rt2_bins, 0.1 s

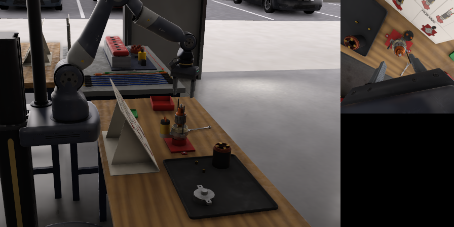R 530 -9 250, 0 0 -100, -77 64 0, 66. Base. Camera 40 -1538 783, 26 90 -36, 97 -26 4

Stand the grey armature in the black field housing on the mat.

0 128 130 122 128 128 128 101 128 128 128
